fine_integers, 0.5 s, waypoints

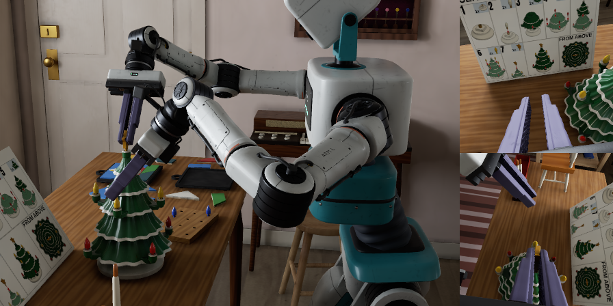R 558 86 315, 6 62 -78, 100 -10 0, 8. L 544 261 254, 63 -7 -77, -9 -100 1, 19. Base. Camera 244 1419 689, 6 -96 -29, -100 -6 1
55791,8649,31494,-19279,-17521,-6848,764,54361,26116,25369,29176,-1274,10387,1860,0,0,0

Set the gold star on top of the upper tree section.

55866,8614,31481,-19280,-17520,-6844,2264,54363,26119,25371,29177,-1275,10385,1860,-27,-12,-6
